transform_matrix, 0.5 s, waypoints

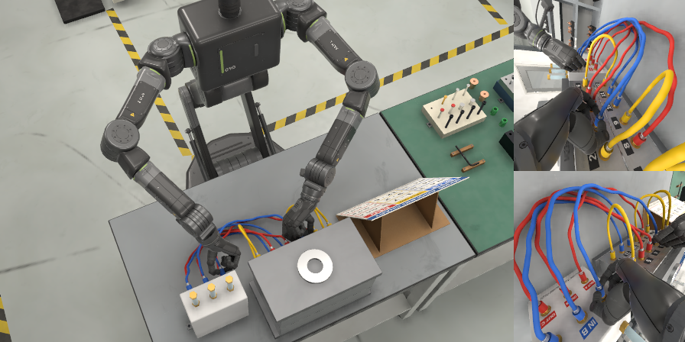R 627 -316 129, 65 -33 -68, -8 86 -50, 4, tips 19 33 106, 18 59 107, 7 46 63, -10 43 56, -22 42 51. L 626 -57 130, 66 -3 -75, 4 100 0, 4, tips 20 -33 107, 18 -58 108, 7 -45 63, -10 -43 56, -22 -42 51. Base. Camera 1174 -445 1745, -45 20 -87, 42 91 -1
right matrix: -0.755 -0.078 0.651 0.627 -0.376 0.864 -0.334 -0.316 -0.537 -0.497 -0.682 0.129; gripper: 0.004; thumb: 0.019 0.033 0.106; index: 0.018 0.059 0.107; middle: 0.007 0.046 0.063; ring: -0.010 0.043 0.056; little: -0.022 0.042 0.051
left matrix: -0.752 0.037 0.658 0.626 0.025 0.999 -0.027 -0.057 -0.659 -0.004 -0.752 0.130; gripper: 0.004; thumb: 0.020 -0.033 0.107; index: 0.018 -0.058 0.108; middle: 0.007 -0.045 0.063; ring: -0.010 -0.043 0.056; little: -0.022 -0.042 0.051
base: 0.000 0.000 0.000

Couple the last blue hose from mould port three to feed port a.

right matrix: -0.753 -0.074 0.653 0.627 -0.375 0.865 -0.334 -0.317 -0.540 -0.496 -0.680 0.129; gripper: 0.000; thumb: 0.019 0.032 0.106; index: 0.019 0.058 0.107; middle: 0.007 0.045 0.062; ring: -0.010 0.042 0.056; little: -0.021 0.041 0.051
left matrix: -0.751 0.033 0.660 0.626 0.022 0.999 -0.024 -0.055 -0.660 -0.004 -0.751 0.128; gripper: 0.000; thumb: 0.020 -0.032 0.107; index: 0.018 -0.057 0.108; middle: 0.007 -0.045 0.062; little: -0.021 -0.041 0.052
